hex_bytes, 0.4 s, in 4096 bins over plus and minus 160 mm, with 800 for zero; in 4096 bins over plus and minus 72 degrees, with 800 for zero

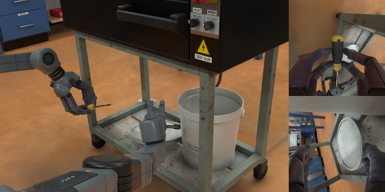R 12 700 1171, 8 45 89, -3 89 -45, 151, tips 22 -88 176, 22 88 176, -22 89 176, -22 -87 176. L -275 624 1204, 46 87 15, 46 -38 80, 26, tips 22 24 175, 22 -21 174, -22 -18 175, -22 20 175. Camera 931, -3 44 90, 100 6 0

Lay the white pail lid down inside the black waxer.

7E986680B8387FC806000800800800800800800800800800800800800800800800800800800ED7800800800800800800800800800800800800
